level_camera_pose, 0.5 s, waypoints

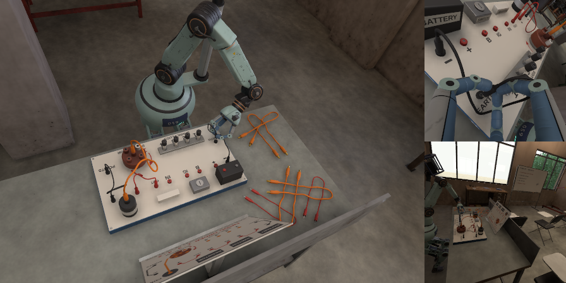R 107 963 779, -59 59 -55, -73 -9 68, 6, tips 0 -14 132, 7 7 130, -6 8 131. Base. Camera 1047, 8 79 61, 99 -10 0
R527741445441559445427491568006t500500500i500500500m500500500 B500500500

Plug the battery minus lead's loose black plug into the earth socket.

R527742444442559444427492568000t500509495i494495496m507493494
